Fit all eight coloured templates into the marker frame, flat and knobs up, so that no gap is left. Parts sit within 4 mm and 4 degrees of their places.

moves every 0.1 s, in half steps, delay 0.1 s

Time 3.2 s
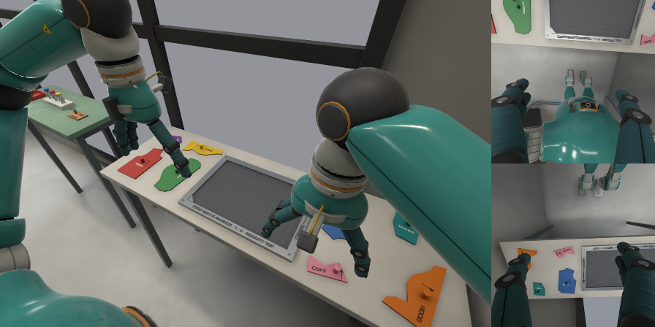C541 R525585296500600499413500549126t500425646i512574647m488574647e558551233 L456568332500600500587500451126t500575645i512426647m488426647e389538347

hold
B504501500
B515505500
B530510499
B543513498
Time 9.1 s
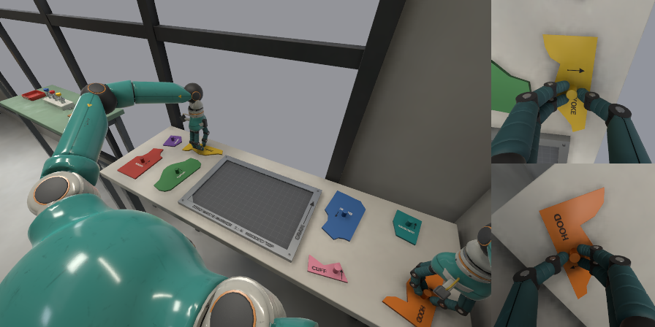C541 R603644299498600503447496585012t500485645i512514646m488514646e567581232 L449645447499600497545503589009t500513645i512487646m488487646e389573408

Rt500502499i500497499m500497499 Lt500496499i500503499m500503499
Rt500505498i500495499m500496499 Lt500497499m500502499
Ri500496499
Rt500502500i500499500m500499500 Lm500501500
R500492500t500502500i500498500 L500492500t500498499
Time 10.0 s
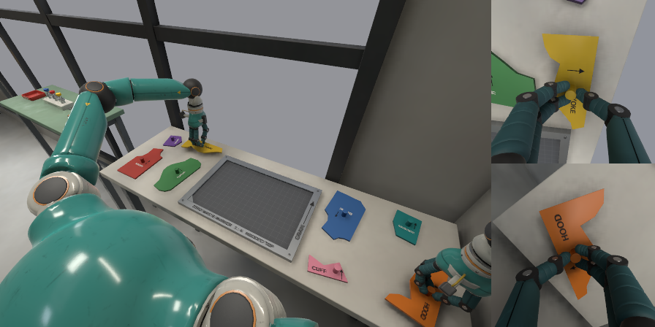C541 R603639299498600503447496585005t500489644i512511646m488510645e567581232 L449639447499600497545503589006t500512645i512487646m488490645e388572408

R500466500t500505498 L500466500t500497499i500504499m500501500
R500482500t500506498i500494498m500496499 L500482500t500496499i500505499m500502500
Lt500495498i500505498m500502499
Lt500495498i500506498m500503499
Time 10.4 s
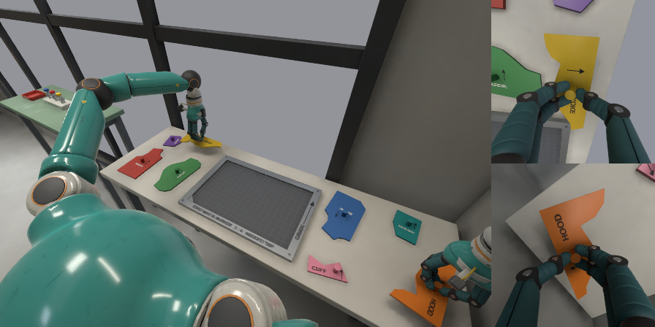C541 R603633299498600503447496585003t500489644i512510646m488509646e567581232 L449633447499600497545503589005t500511645i512488646m488491645e388569407

Rm500496498 Lt500495498
R499500502i500494498 Lt500494498i500507497
R492498510500496500500
R482498523500486500500
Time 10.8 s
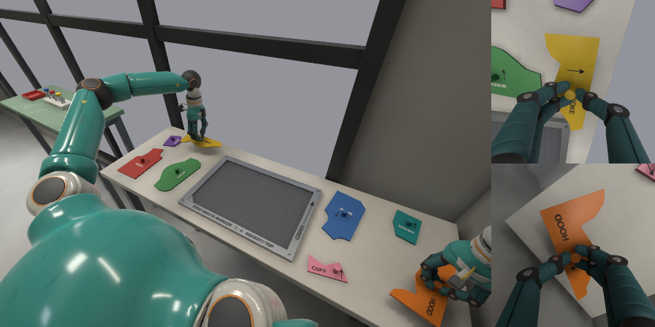C541 R603633299498600503447496585003t500489644i512510646m488509645e567581232 L449633447499600497545503589003t500510644i512488646m488492645e388569407

R466496544500472500500 Li500508498
R450494566498460499500 Lm500502500
R433494587498450499500
R422496600500440500500
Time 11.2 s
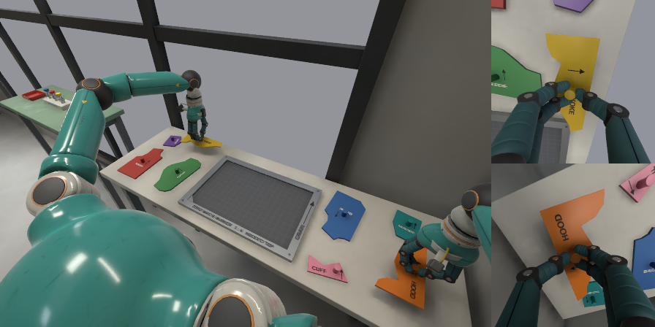C541 R594632311498600501428497570003t500489644i512510646m488509645e570579238 L449633447499600497545503589003t500510645i512488647m488493645e389569407

R418498605499436502500
R416498607499436502500
R416500607499436502500e512466603 Lt500495499i500507498m500501500
R417500607501436503500e503466609 Lt500496499i500506498m500500499
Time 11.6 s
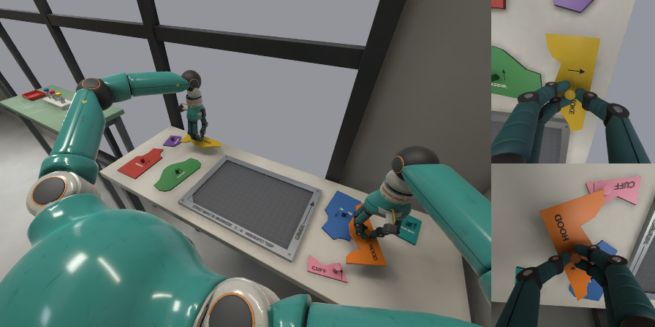C541 R575632334497600499404497528003t500489644i512510646m488509645e575573256 L449633447499600497545503589003t500510645i512488647m488493645e389569407

R417498607501436503500e495472614 Lm500499500
R416498607501434503500e488480618 Lt500497499i500505498
R416498607501434503500e479484619 L500498500t500498499i500504498m500498501
R418498605501436504500e471490619 Lt500499500
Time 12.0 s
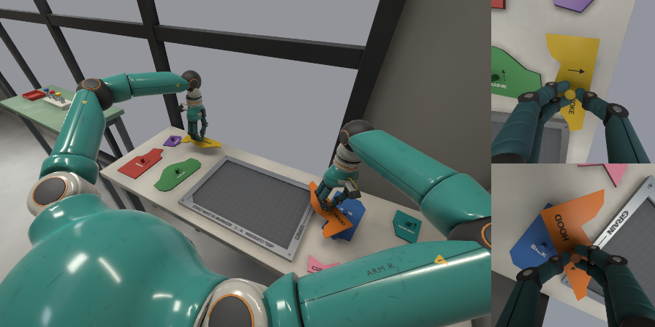C541 R557632357496600497403495478003t500489644i512510646m488509645e574566282 L449633447499600497545503589004t500511645i512488647m488492645e388569407

R422500600501440504500e464500612
R426502593501444503500e461506603 Le503494497
R442504573501456503500e465510579 Li500503499
R457508551503468503500e474508552 Lt500499499m500499500
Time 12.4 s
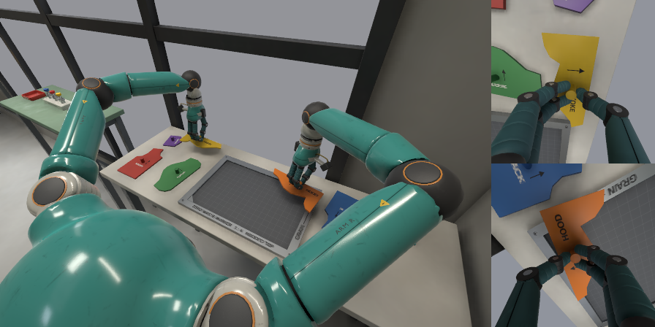C541 R540632378495600495422493438003t500489644i512510646m488509645e566566307 L449633447499600496545504589005t500512646i512488647m488491646e389568407

R478520528501482503500
R492526512502492501500 Li500502499
R499526504 Lt500497499i500504499m500501500
R500518500 Lt500494498i500505498m500502499
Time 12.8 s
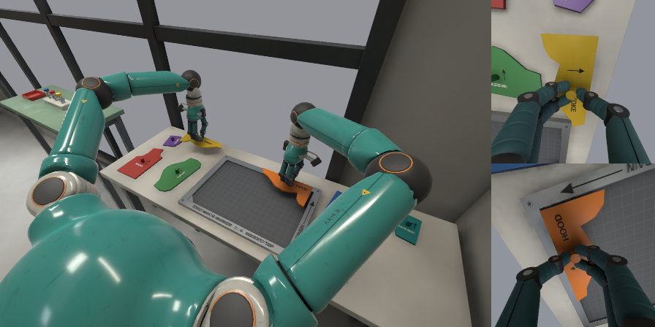C541 R535637384494600495430492429003t500489644i512510646m488509645e562568316 L449633447499600497545503589006t500512646i512488647m488490646e389568407

R500510500 Lt500493497i500506498m500503499
Lt500494498
Lt500496498
Lm500501500
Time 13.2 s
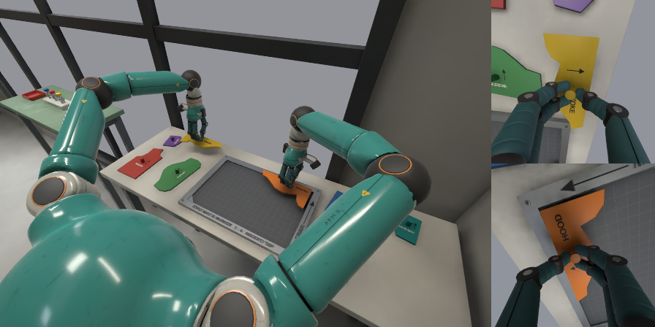C541 R535639384494600495430493429003t500489644i512510646m488509645e562570316 L449633447499600497545503589004t500511645i512488647m488492645e389568407

Lt500497499i500505498m500500501
R501500498499500497500
R501502498497498497500
R500506500497498497500 Lt500497499i500504499
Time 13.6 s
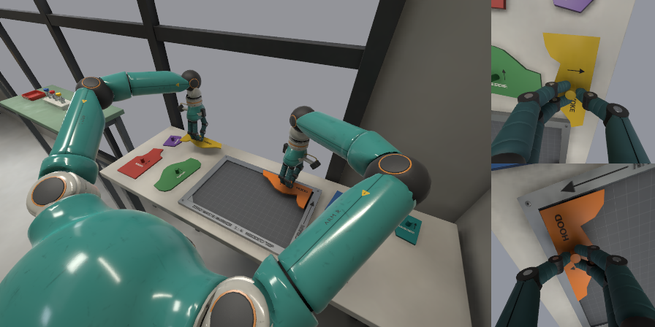C541 R535639384495600495430493429003t500489644i512510646m488509645e562569316 L449633447499600497545503589004t500511645i512488647m488492646e389568407

R500510500497500497500 Lt500498499m500499500
R501510498499500497500 Li500503499
R501508498 Lt500499500
R500508500 Lm500499500
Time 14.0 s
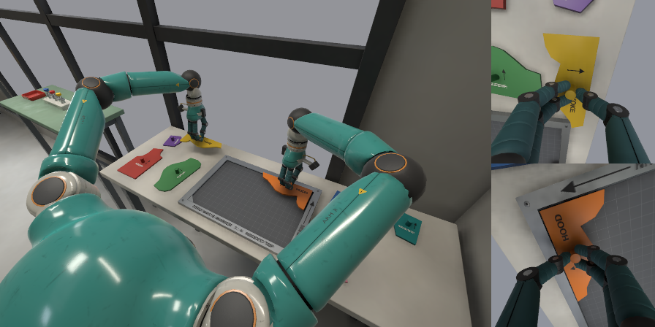C541 R535641384497600493430493429003t500489644i512510646m488509645e561570318 L449633447499600497545503589005t500511645i512488647m488491646e389568407

R500508500
R500506500 Li500502499
R502506501
R504504501 Lt500499499
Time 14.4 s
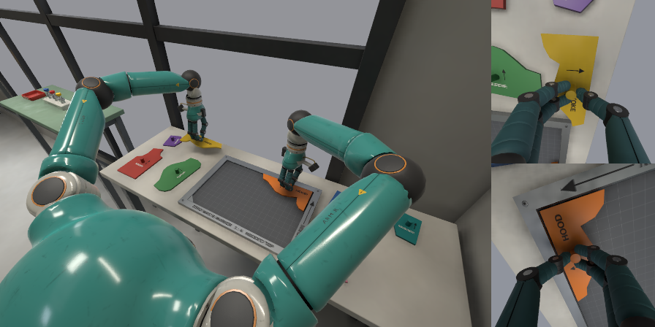C541 R535642384497600493430493429003t500489644i512510646m488509645e562571318 L449633447499600497545503589006t500512646i512488647m488490646e389568407

R504502501 Lm500499500
R504500501
R504502501 Lt500497499i500503499m500501500
R504502501i500493497m500497499 Lt500495498i500505498m500503499
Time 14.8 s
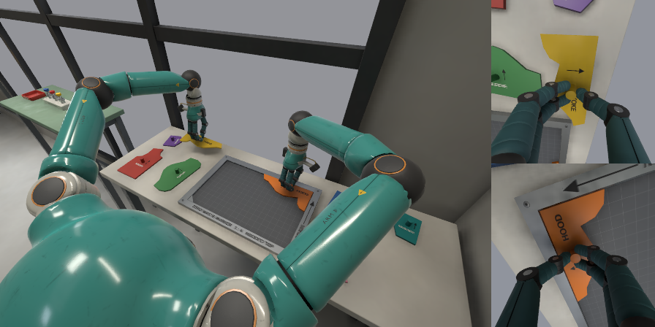C541 R536643384497600493430493429003t500489644i512510646m488509645e562571318 L449633447499600497545503589007t500512646i512488647m488490646e389568407

Lt500494497
Lt500495498
hold
Li500506498
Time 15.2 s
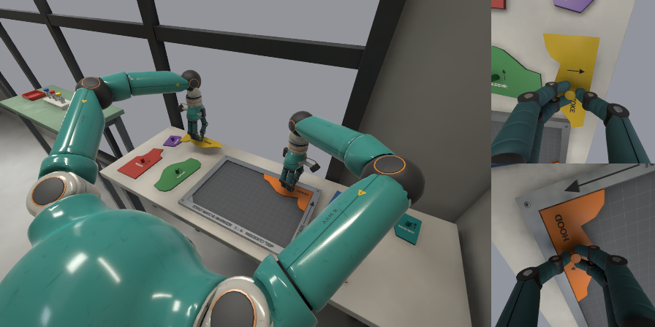C541 R537643384497600493430493429003t500490644i512510646m488509645e562572318 L449633447499600497545503589004t500511645i512488647m488491646e389568406

hold
Rt500504499i500495498 L503500499
Rt500501500i500498500m500499500 L510498491
Rt500499500i500501500m500501500 L522496480498502499500
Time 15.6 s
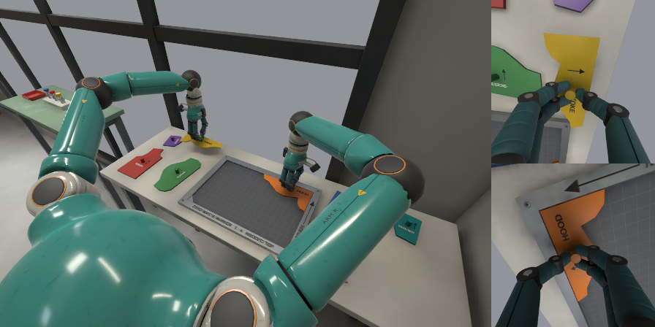C541 R537643384497600493430493429003t500489645i512510646m488509645e562572318 L449633447499600497545503589004t500511645i512488647m488491646e389568407

Rt500498500i500502500m500502500 L542494463496502499500
Rt500497500i500503500m500503500 L561494445496502499500t500496499
R501496498t500496500i500504500m500505500 L580496426494502498500i500505498m500501500
R501490498t500488500i500514499m500515500 L592496415492502497500m500500499
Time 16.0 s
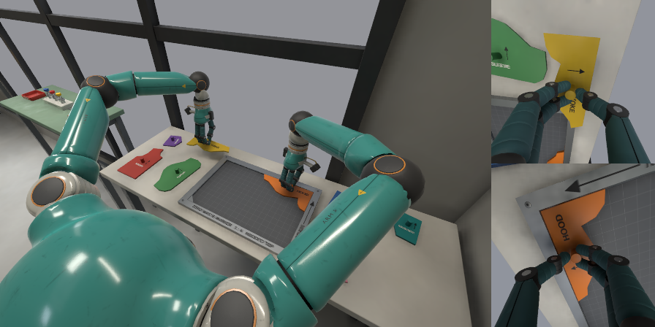C541 R537643384497600493430493429009t500487645i512513647m488511646e562572318 L460632437500600494546505588004t500511645i512489647m488492646e393567407

R500476500t500484501i500518500m500522500 L598498410492502497500t500497499i500504499m500499500
R501466498i500514500m500517500e496480494 L598498410492502497500t500498499e571490490
R509466492t500492500m500508500 L583500422494502498500i500503499e568488487
R523472482500498500500i500502500m500500501 L568502436496502499500
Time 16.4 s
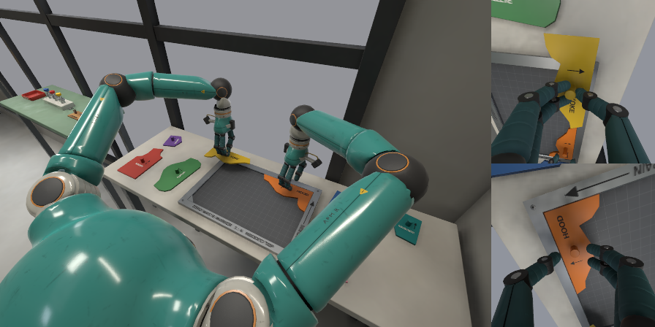C541 R537637384497600493430493429042t500471646i512529646m488531646e561569317 L482632418501599489548509587005t500511645i512488647m488491646e407565406

R545486467502496501500 L549512455496502499500t500498499
R568494453503494499500 L532520473i500504498
R588500439503494499500e538502424 L515524486499500497500
R600502428502494501500e538504412 L504526495t500497499
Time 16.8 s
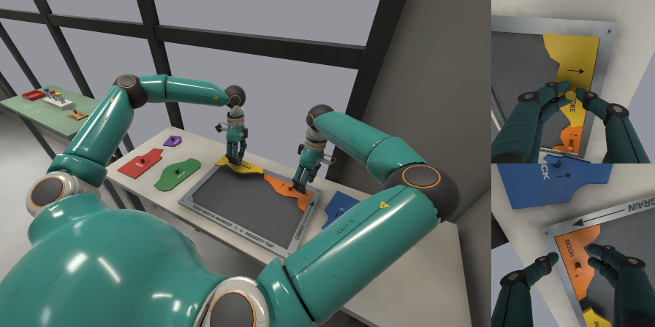C541 R549634376498600495433495426044t500469645i512530646m488530647e566568308 L491635409502599487549510587005t500511645i512488647m488491646e417566404

R601506426502492501500e533510414 L498520499t500496498i500505498m500502499
R592510434503492499500e526512424 L500510500t500495498
R572514448 L499504502
R549512466501496498500 Lt500495498i500506498m500502500
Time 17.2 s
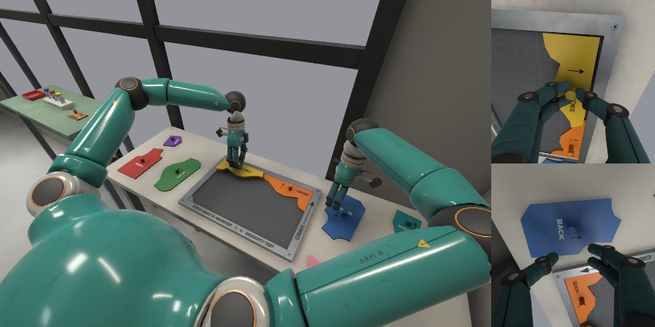C541 R570636361498600497436496423044t500469645i512530646m488530647e574570289 L491638409503599487549510587004t500511645i512488646m488491645e417568405

R527510482 Lt500494498
R511504493500500500500
Lt500495498m500502499
Lt500497498i500505498m500501499
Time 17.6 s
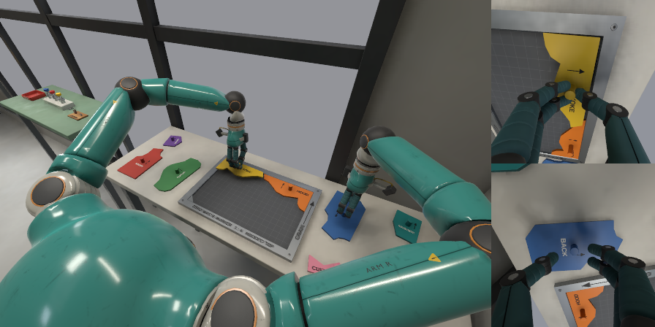C541 R575638357498600497437497422044t500469645i512530646m488530647e575572284 L491639409503599487549510587004t500510645i512488647m488491646e417568405

Lt500498499
Li500504498m500499500
Rt500504500i500496500m500495499 Lt500495498i500506498m500501500
R499506502t500511500i500488500m500487499
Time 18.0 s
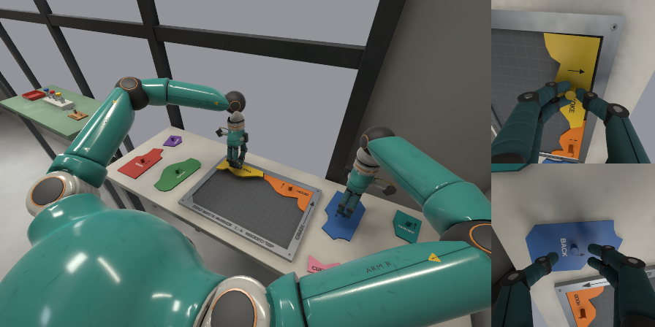C541 R575638357498600497437497422044t500469645i512530646m488530647e575572284 L491639409503599487549510587004t500511645i512488646m488491646e417568405

R497512501t500511500m500488500 L500502500t500494498i500507498m500502500
R497522501t500511500i500488500m500488500 L502506501503498499500m500502499
R499530502t500509500i500492500 L503508499t500495498i500506498
R499526502t500503499i500497499m500498499 L501506498t500497499i500505498m500501500
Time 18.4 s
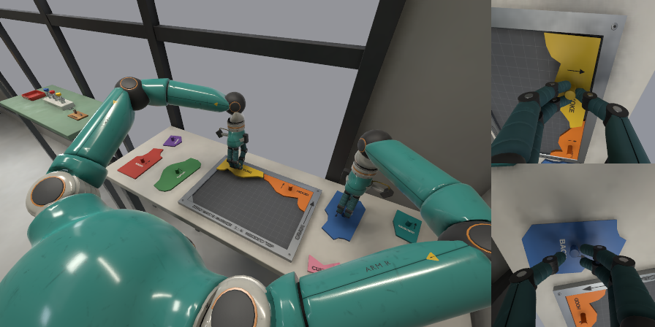C541 R575641358498600497437497422018t500482645i512517647m488516647e576573285 L491639409503599488548509587003t500510645i512489647m488492646e417568405

R499516502t500502500i500498500m500497500 L500508500i500504498m500499500
R500506500m500499500 L499508502t500498499
R500502500t500504499i500497499m500497499 L499508502i500503499m500499500
Rt500502500i500499500m500499500 L500506500t500499499
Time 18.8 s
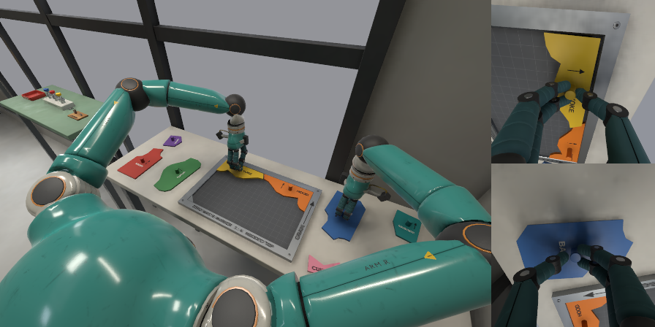C541 R575644358498600497437497422012t500485645i512514646m488513646e576574285 L491641409503599488548509587004t500511645i512488647m488491646e417568405

Rt500502499i500498499m500498499 L500506500t500497499i500505499m500501500
Rt500504499i500496499m500496499 L501504504t500496499i500506498
L500502506t500495498m500502499
Rt500501500i500498500m500499500 L500500506
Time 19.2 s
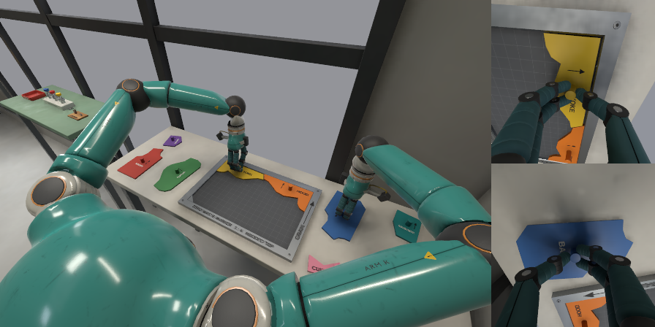C541 R575645358498600497437497422006t500488644i512512646m488510645e576574285 L491642409503599488548509587004t500511645i512489647m488491646e418569405

R500498500t500501500 L501502504t500497499i500505498m500501500
R500490500i500498500 L501502503i500504498
R500480500t500502499i500497499m500499500
R500466500t500503499m500498500 Lt500498499m500499500
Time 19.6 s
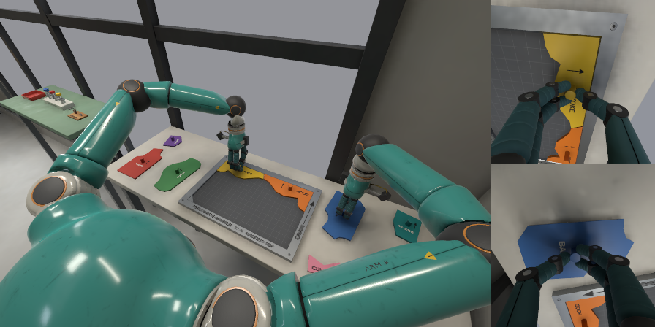C541 R575643358498600497437497422007t500488645i512512646m488510646e576574285 L492643410503599488548509587004t500511645i512488647m488491646e418570405

R498454499i500497499e494482498 Li500503499
R500454500t500504498i500496498m500497499e494480500
R500466500t500505498i500495498 Lm500501500
R500482500m500497499 Lt500497499i500505499
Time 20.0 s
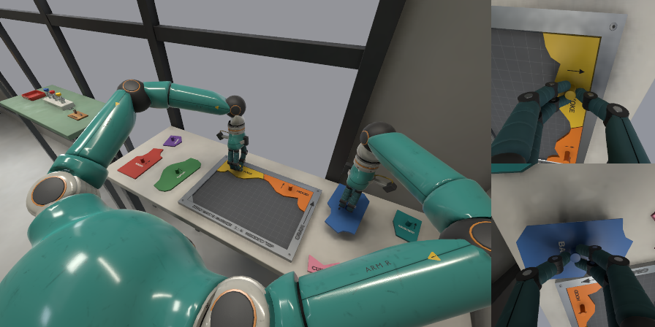C541 R575634358498600497437497422005t500489644i512512646m488509646e575571284 L492642410503599488548509587005t500511645i512488647m488490646e418570405

Rt500506498i500494499m500496499 Li500505498m500502499
R500498500i500494498
Li500504498
R497498501t500506498i500493498 Lt500498499i500503499m500501500
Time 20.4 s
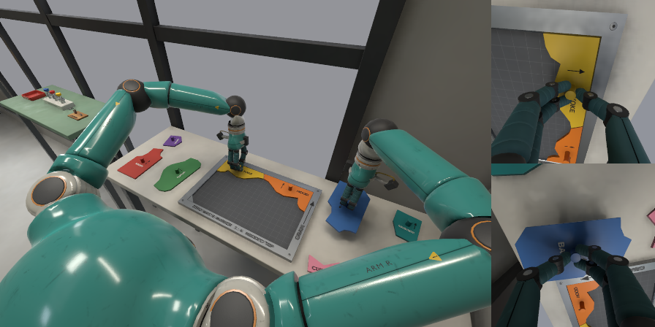C541 R575633358498600497437497422003t500489644i512512646m488508646e575570284 L492643410503599488548509587004t500511645i512489647m488491646e418570405

R491498503500508500500 Lt500499500i500501500m500500501
R477498507500518500500m500497499 Lt500501500i500499500m500499500
R456496513501534498500 Lt500502500i500498500m500497500
R437494519501552498500 Lt500504500i500497500m500496500
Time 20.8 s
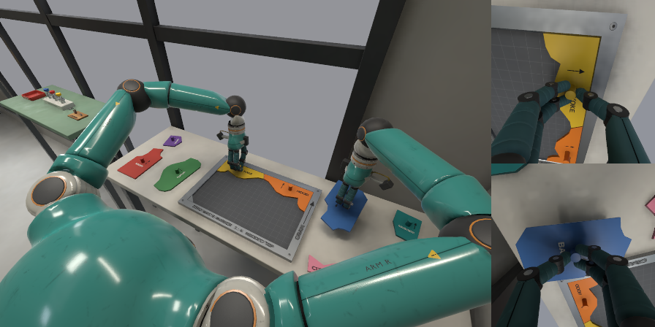C541 R571633359498600497430497429003t500489645i512511647m488508646e575570285 L492643410503599488548509587006t500512646i512488647m488490646e418570405

R418494523501568498500t500505498i500494498m500498499e486480529 L500496500t500505500i500496500m500495500
R403496526501580498500t500504499i500495498e480474540 L500490500t500512500i500489500m500488500
R396496528501586498500e478476545 L499478502t500516500i500485500m500483500
R395498530503588499500t500504499m500499500e473472550 L497466501
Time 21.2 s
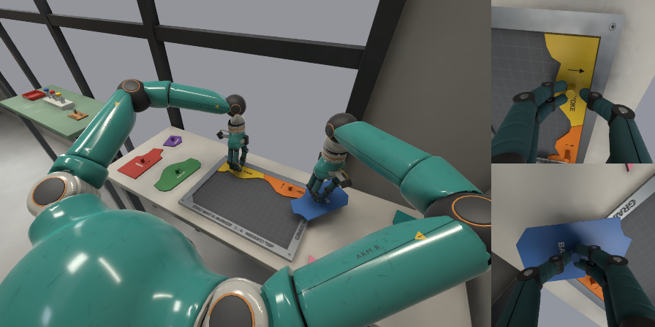C541 R552632364499600498403499475004t500489645i512511647m488508646e572566291 L492641410503599488548509587023t500521646i512480647m488482646e418569405

R395500530503588499500t500503498i500496498e467470554 L487468502502502501500
R396498528503586499500m500500501e462470557 L472474503502506501500
R396498528504588501500t500502499i500497499e457472559 L444484509503512499500
R396500528504588501500m500500499e450472559 L418494512503520499500
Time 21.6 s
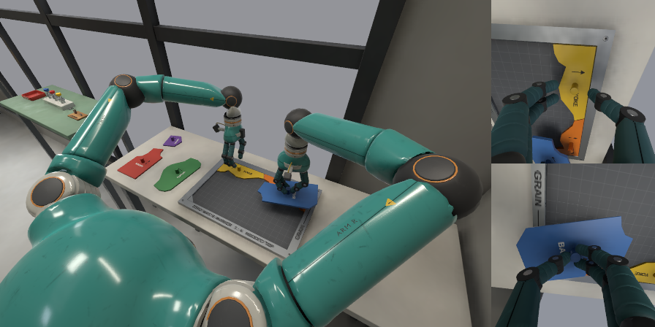C541 R529632370500600500408500539004t500489645i512512646m488508646e564559303 L487635411503599489551508586043t500531646i512471647m488471646e414566405

R395500530504588501500t500504499i500495499m500498499e439468562 L393500517502524501500
R395498530504588501500i500495498e432468559 L375500519504528501500
R396496528504588501500e426468555 L366500520504530499500
R394498528504586501500t500503499e418470555 L365500520504530499500
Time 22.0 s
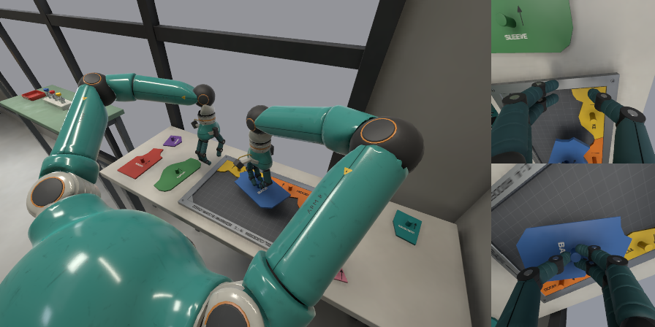C541 R506632376501600501452499588004t500489645i512511647m488508646e551552317 L462634415502600492567505574044t500531646i512470647m488470646e393565406

R396498528504586501500t500502499i500496499m500500499e411472550 L366498520504530501500
R397500529504586501500i500497499 L366500520503532503500
R404498527506580502500m500501500e423494542 L369500519504532501500
R415500522506572502500e433502535 L369500519504530501500
